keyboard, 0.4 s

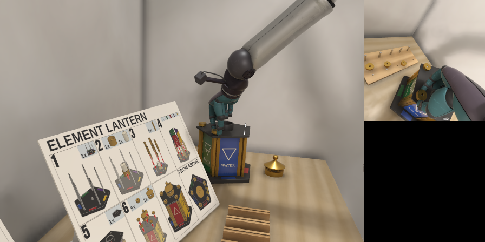R 112 291 985, 0 100 0, -25 0 97, 9, tips 12 30 124, 16 65 125, 6 45 70, -10 42 61, -22 40 55. Base. Camera 1255, 1 26 97, 100 -3 0

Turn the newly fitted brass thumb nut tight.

> z6 thumb -7 -9 1 index 4 9 1
